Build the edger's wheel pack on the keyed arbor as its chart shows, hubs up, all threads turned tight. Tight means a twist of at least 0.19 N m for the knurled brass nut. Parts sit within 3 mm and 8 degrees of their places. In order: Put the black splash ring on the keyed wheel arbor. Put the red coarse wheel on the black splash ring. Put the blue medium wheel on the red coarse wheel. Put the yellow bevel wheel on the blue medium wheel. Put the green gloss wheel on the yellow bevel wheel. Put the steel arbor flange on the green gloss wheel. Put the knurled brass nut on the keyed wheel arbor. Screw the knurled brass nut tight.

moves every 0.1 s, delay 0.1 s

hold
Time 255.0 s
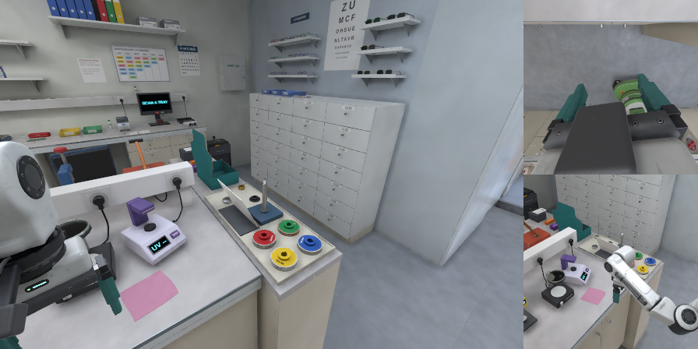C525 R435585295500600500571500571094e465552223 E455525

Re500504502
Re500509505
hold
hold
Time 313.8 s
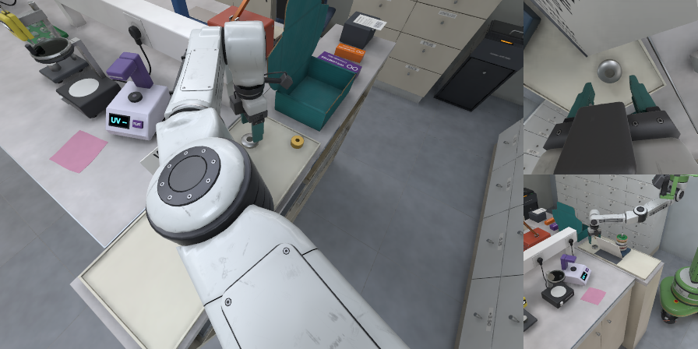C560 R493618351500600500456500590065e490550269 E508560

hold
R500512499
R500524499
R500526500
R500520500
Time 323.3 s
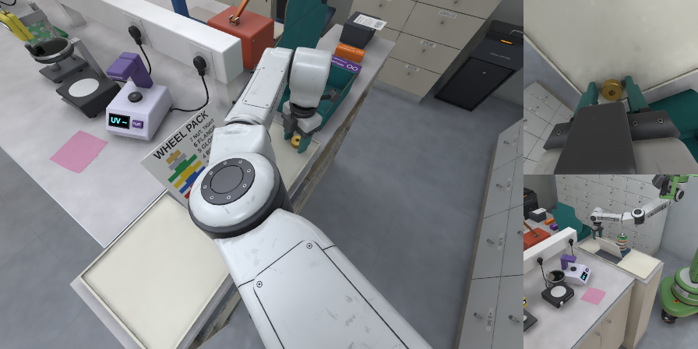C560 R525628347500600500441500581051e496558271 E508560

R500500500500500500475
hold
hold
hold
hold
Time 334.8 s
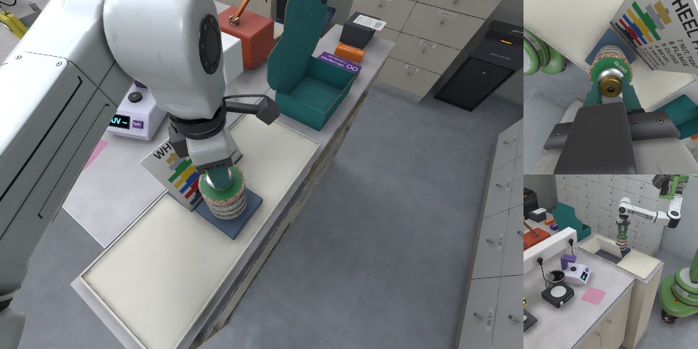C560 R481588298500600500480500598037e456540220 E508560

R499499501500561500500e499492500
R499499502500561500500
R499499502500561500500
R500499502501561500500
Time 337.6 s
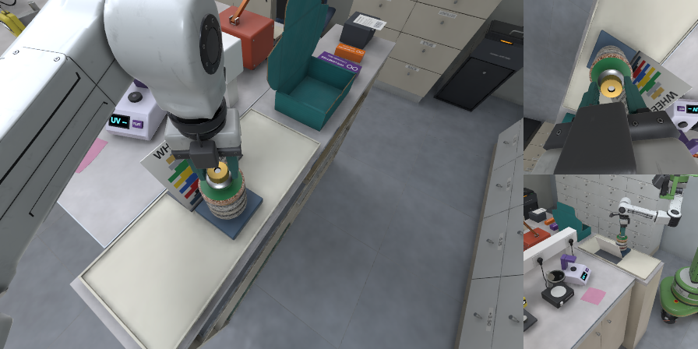C560 R481587298500600500401500488047e456538220 E508560

R501500500500442500500
R501500500500440500500e501505501
R500500500500440500500
R500500500500440500500
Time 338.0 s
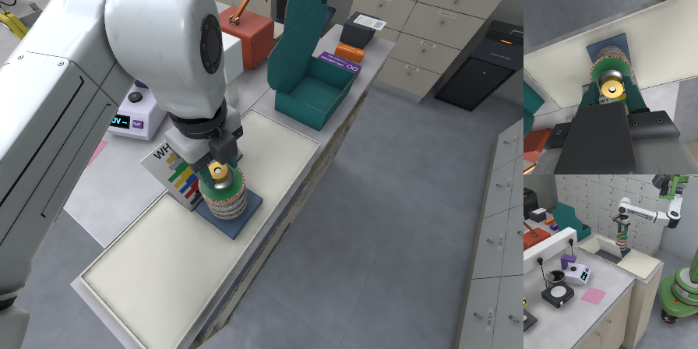C560 R481588298500600500443500418047e456541220 E508560

R500500500500440500500e501505501
R500499500500440500500
R500499499500439500500
R500500499500439500500e502507502
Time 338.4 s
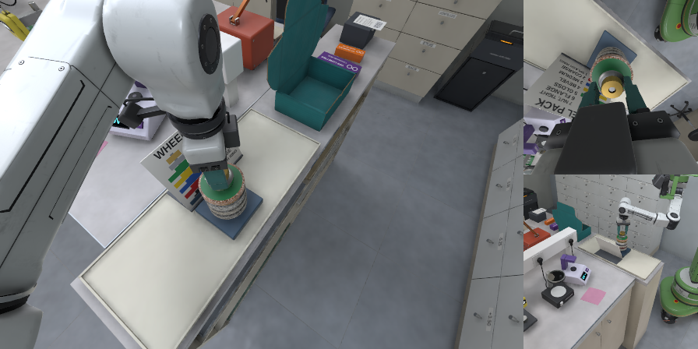C560 R481588298500600500527500404047e457543221 E508560

R500500500499440500500
R500500500500440501500
R501500500500440501500e502508502
R501499500500440500500
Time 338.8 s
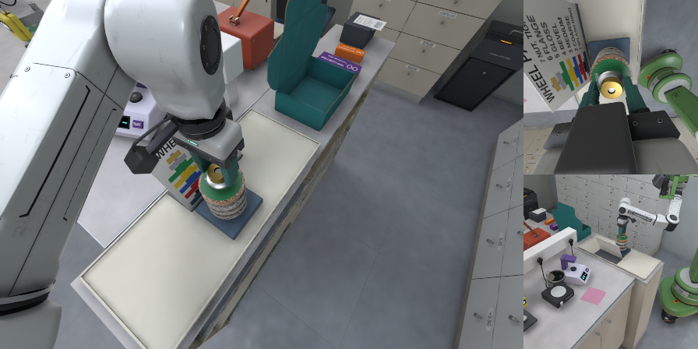C560 R481588298500600500592500461047e457547221 E508560

R500499500500441500500e502508501
R500500500500442500500e499498498
R500500499500441500500e498493498
R499500499500440500500
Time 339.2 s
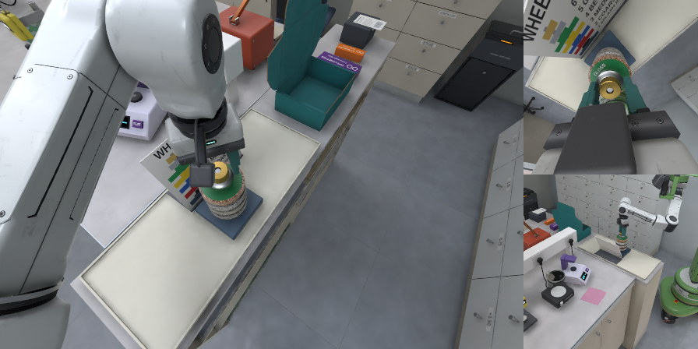C560 R481588298500600500589500545047e458549222 E508560

R500500500500441500500e502507501
R501499500500442500500e499497500
R500499500500441500500e499496500
R500499500500440500500
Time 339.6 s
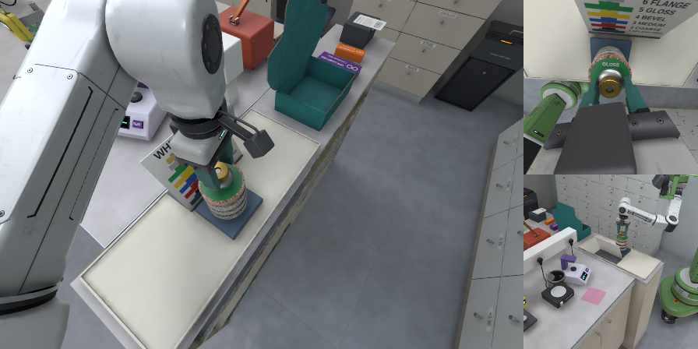C560 R481587298500600500523500597047e458549222 E508560

R500500500500441500500e502505502
R500500500500442500500e498494498
R500500499500442500500
R500500499500442500479e501504500
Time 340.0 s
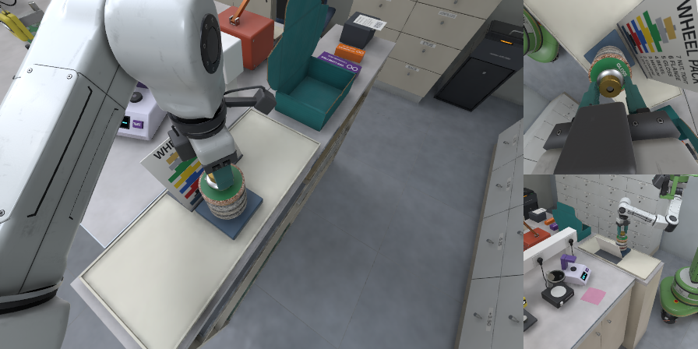C560 R481588298500600500441500581047e458549222 E508560

R501500500500458500500
R500499500500481500500
hold
hold
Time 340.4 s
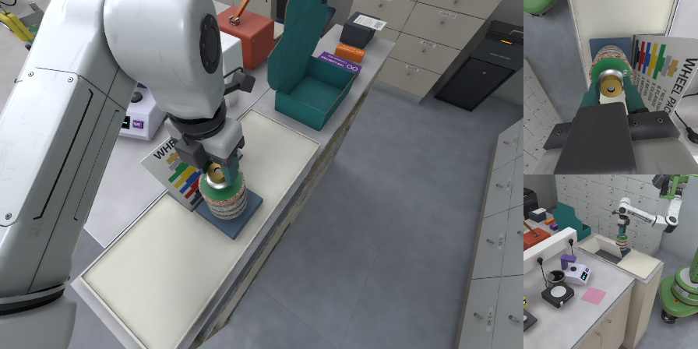C560 R481588298500600500410501543040e458550222 E508560

hold
hold
hold
R500499500500525500500e493472496
R500500500500549500500e491462495
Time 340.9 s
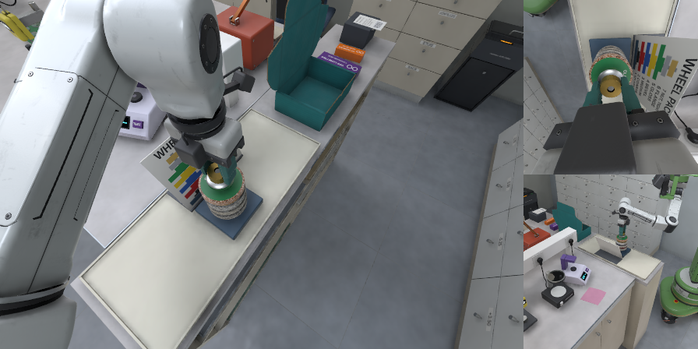C560 R481588298500600500410500544037e458550222 E508560

R500500500500559500500
R500500500500561500500e498491498
R500500500501561500500
R500500501500561500500e499492500
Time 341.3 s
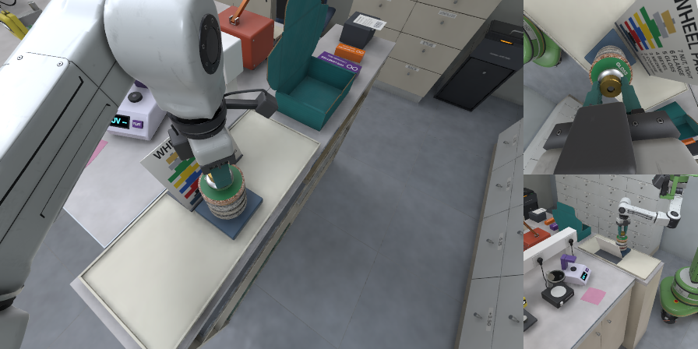C560 R481588298500600500467501594037e456540220 E508560

R499500501500561500500
R499500501501561500500
R499500502501561500500e500496501
R500500502500561500500
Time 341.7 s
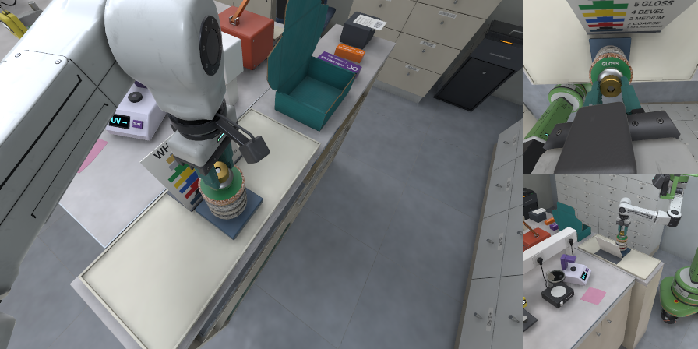C560 R481588298500600500553500585037e456538220 E508560

R500499502501561500500
R500499502501561500500
R500499502501561500500
R501499502500561499500
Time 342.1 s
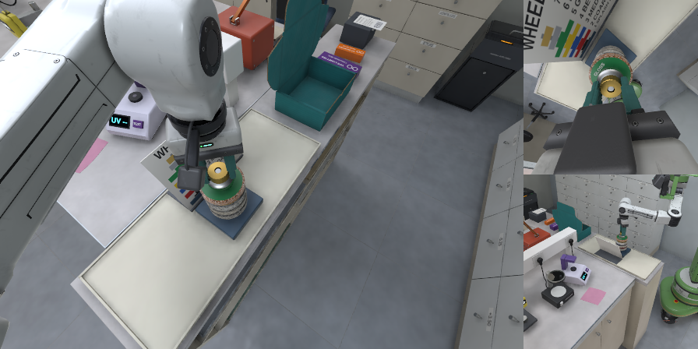C560 R481588298500600499599500512037e456537220 E508560

R501499502500561499500
R501499502501561499500
R501499502501561499500
R501499502501561499500
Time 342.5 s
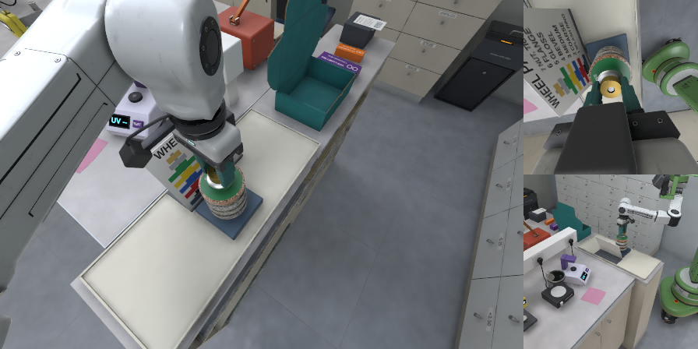C560 R481588298500600499572500431036e456537220 E508560

R501499502500561499500
R501499501500561499500
R501499501500561499500
R501499501500561499500
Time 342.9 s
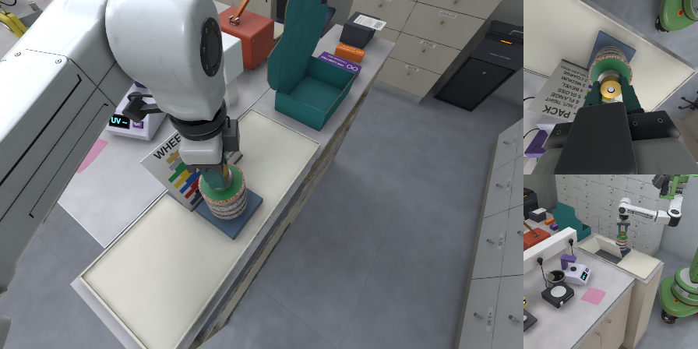C560 R481588298499600500492500400036e456537220 E508560

R501499501500561499500
R501499501500561499500
R501499501500561499500
R501499501500557499511
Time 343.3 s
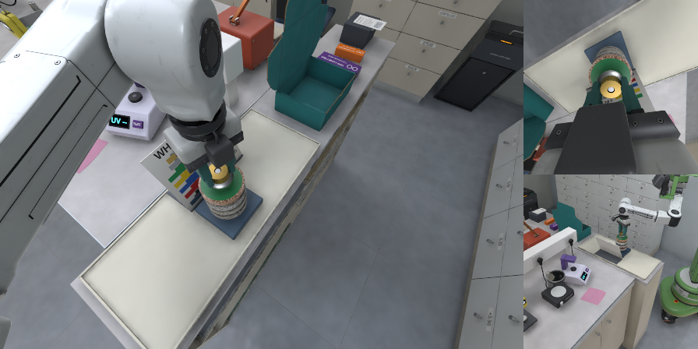C560 R481588298500600500417500444036e456538220 E508560

R501499501500537500500
Re500497501
hold
hold
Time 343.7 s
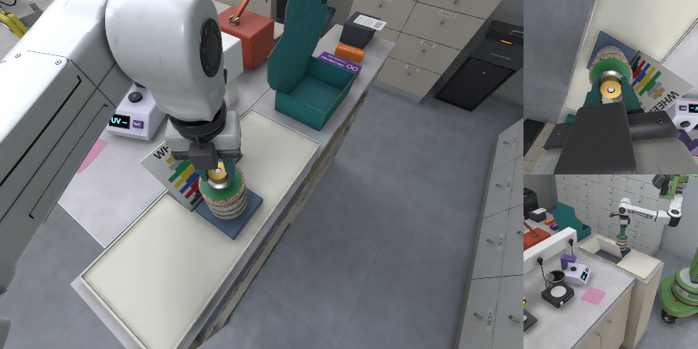C560 R481588298500600500400500495036e456537220 E508560

hold
hold
hold
R500500500500496500500
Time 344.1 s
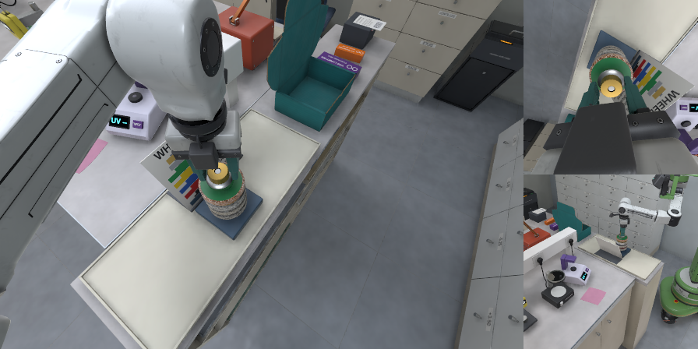C560 R481588298500600500400500495047e456537220 E508560

R500500500500476500500
R500500500500453500500e500502500
R501499499500442500500
R501499499500440500500
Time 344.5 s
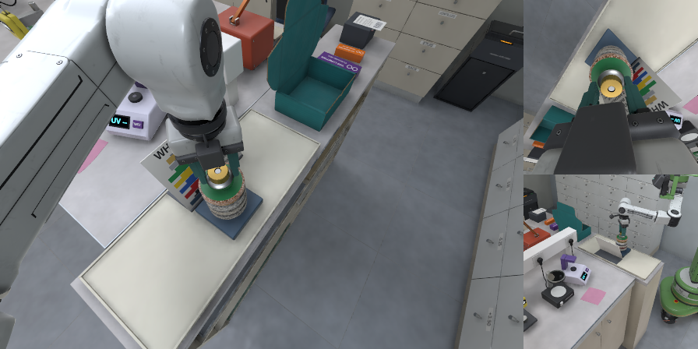C560 R481588298500600500408500461047e456538220 E508560

R500500500500440500500e501505501
R500500500500440500500
R500500500500440500500e501504501
R500500500500440500500
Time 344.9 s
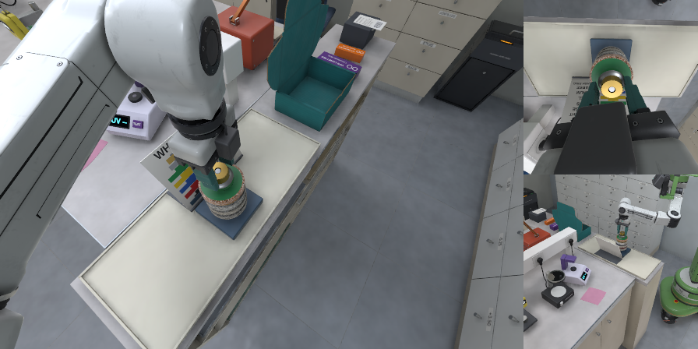C560 R481588298500600500472500404047e456540220 E508560

R500500500500439500500e501505501
R501500500500439500500
R501499500500440500500
R500499500499440500500e501506501
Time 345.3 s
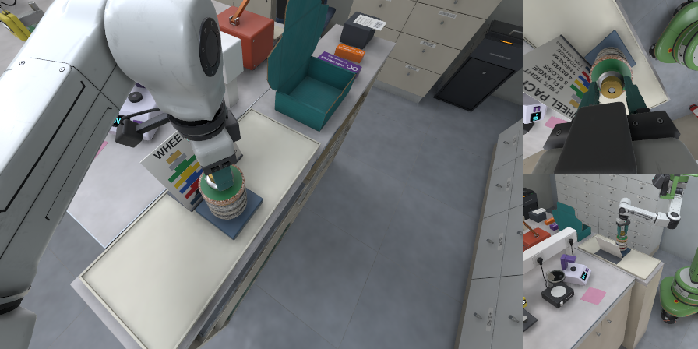C560 R481588298500600500557500418047e456543220 E508560

R500500500499440500500
R500500500500440500500
R500500499500440500500e502507501
R500500499500439501500
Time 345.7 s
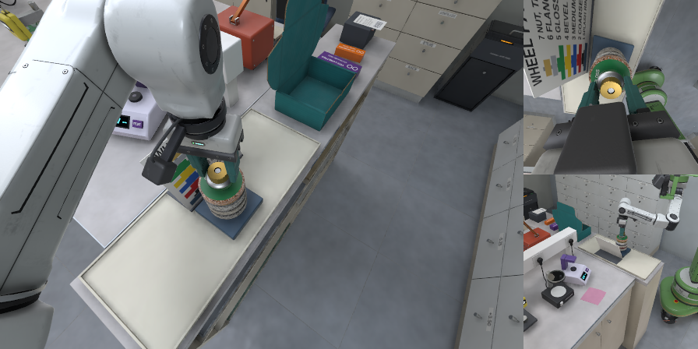C560 R481588298500600500600500492047e457546221 E508560

R500499500500439500500
R501500500500440500500e502508501
R500500500500441500500
R500499500500442500500e500499501
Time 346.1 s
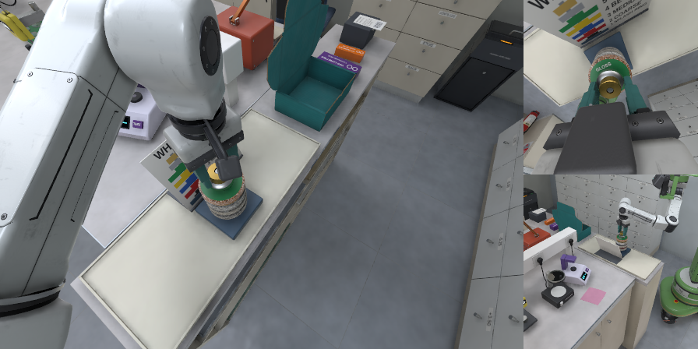C560 R481588298500600500569500572047e458550221 E508560

R500499500500442500500e499495500
R499499499500441500500
R500500499500441500500e501504500
R501501500500441500500e498494499
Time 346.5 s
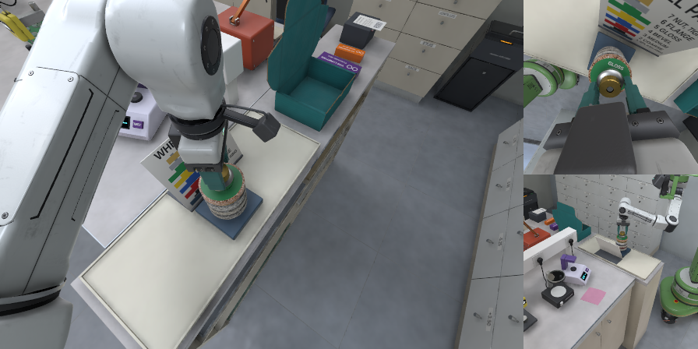C560 R481588298500600500490500599047e458550221 E508560

R500500500500441500500
R500499500500442500479e501505500
R501500500500460500500
R500499500500483500500
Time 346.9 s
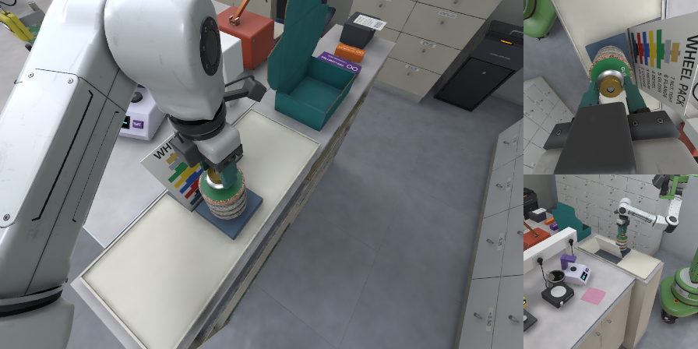C560 R481588298500600500418500557047e458550221 E508560

hold
hold
hold
hold
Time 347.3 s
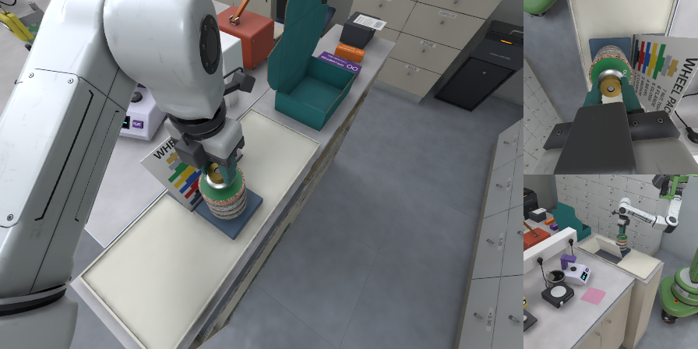C560 R481588298500600500410500544037e459551222 E508560

hold
R500500500500525500500e493472496
R500500500500550500500e491463495
R500500500500560500500
R500500500500560500500e498489499
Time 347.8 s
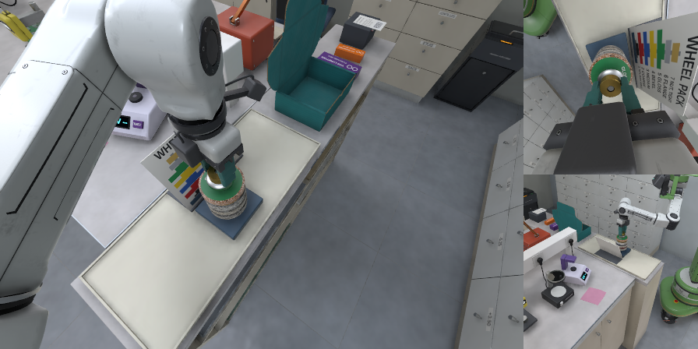C560 R481588298501600500431500572036e456543221 E508560

R500500500500561500500
R499500501500561500500
R499500501500561500500e499494499
R499500501500561500500
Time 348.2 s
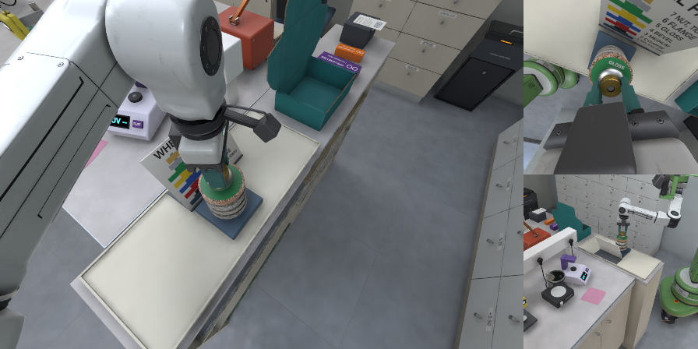C560 R481588298500600500512500599036e456540220 E508560

R499500502500561500500
R499500502500561500500e500495502
R500500503501561500500
R500500503501561500500
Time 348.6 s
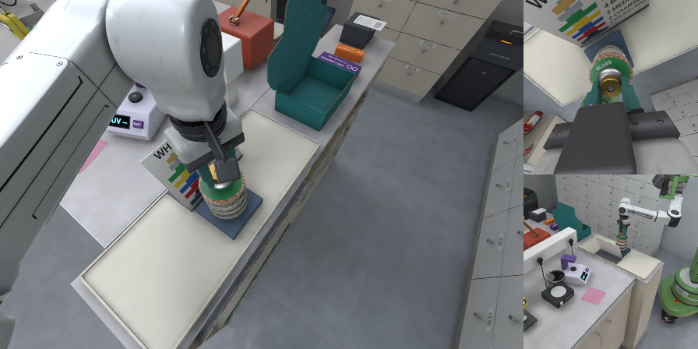C560 R481588298500600499585500553036e456538220 E508560

R500500503501561500500
R500500503501561499500
R501500503501561499500
R501500503501561499500
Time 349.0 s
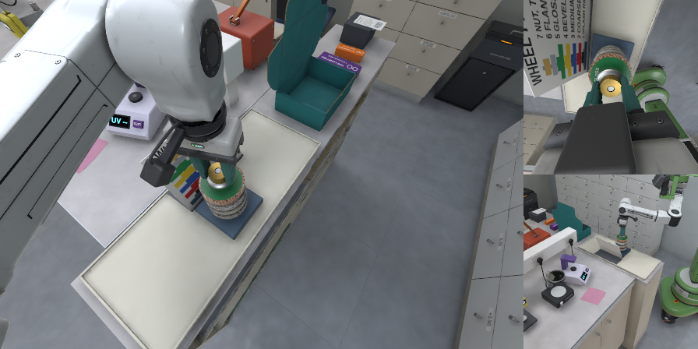C560 R481588297500600499595500468036e456537220 E508560

R502500503501561499500
R502500502500561499500
R502500502500562499500
R502500502500562499500
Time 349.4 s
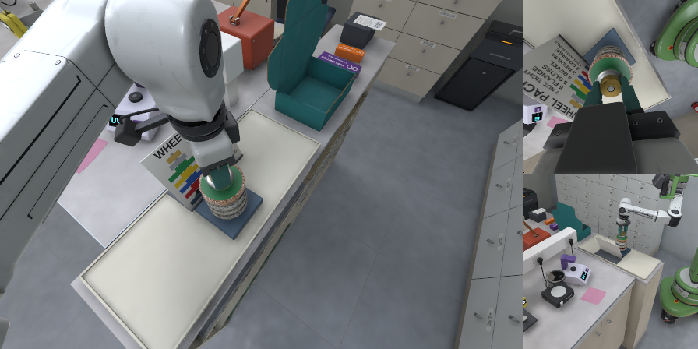C560 R481588298499600500535500406036e456537220 E508560

R503500501500561499500
R503500501500561499500
R503500501499561499500
R502500500499561499500
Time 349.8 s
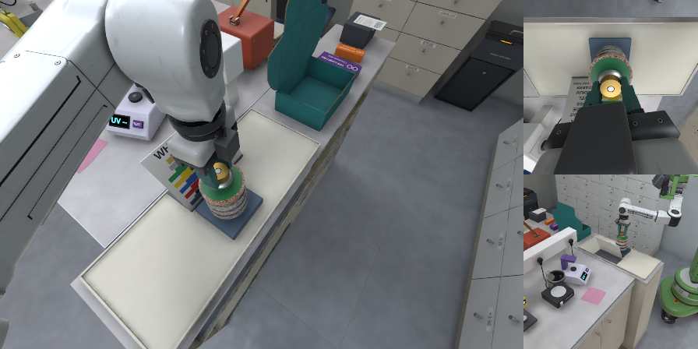C560 R481588298499600500449500414036e456537220 E508560

R502500500499561499500
R502500500499557499511
R502500500499537500500
hold
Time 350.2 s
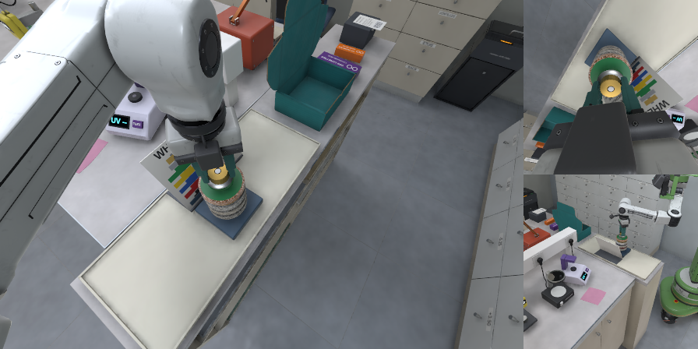C560 R481588298500600500401500483036e456538220 E508560

hold
hold
R500499499500500500500
R500499499500496500500
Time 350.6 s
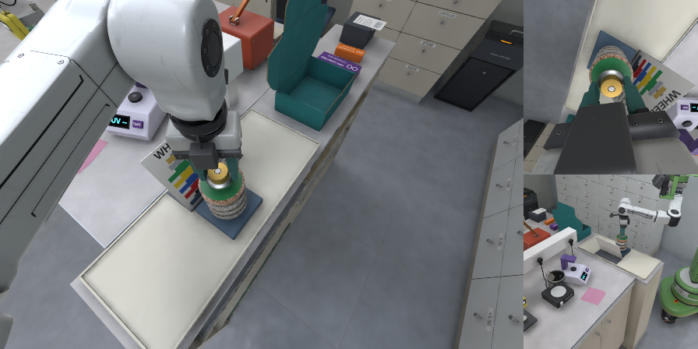C560 R481588298500600500400500496047e456537220 E508560

R500499500500475500500
R500500500500453500500e500501500
R500500500500443500500
R500500500500441500500
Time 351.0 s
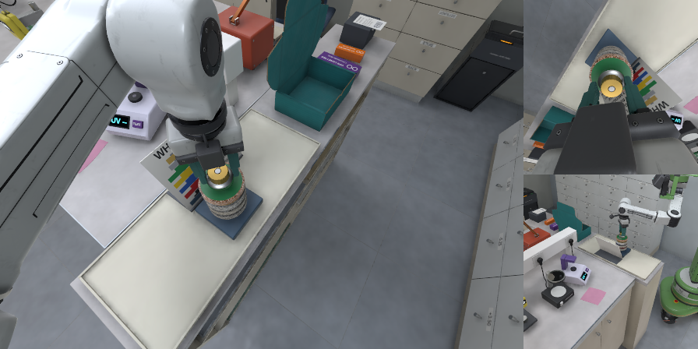C560 R481588298500600500408500462047e456538220 E508560

R501500500500440500500e501505501
R501500500500440500500
R500499500500441500500
R500500500500441500500e501505501
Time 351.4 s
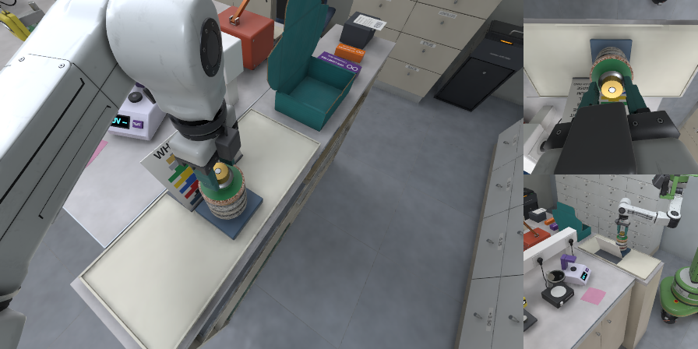C560 R481588298500600500470500405047e456540220 E508560

R500500500500440500500
R500500499500440500500
R500500499499441500500e501505501
R500499500499441500500
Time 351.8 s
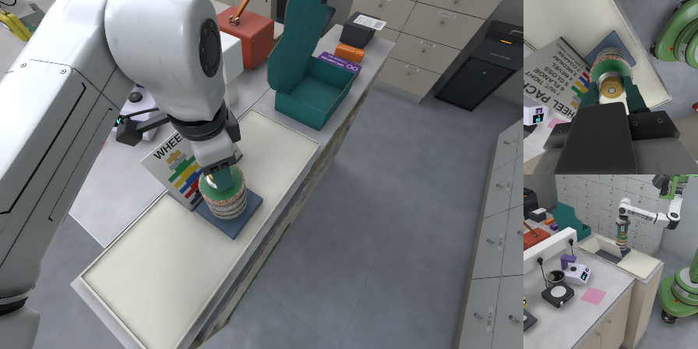C560 R481588298500600500554500416047e457544220 E508560

R500499500500440501500
R501500500500444501479
R500500500500465500500
R500500500500487500500
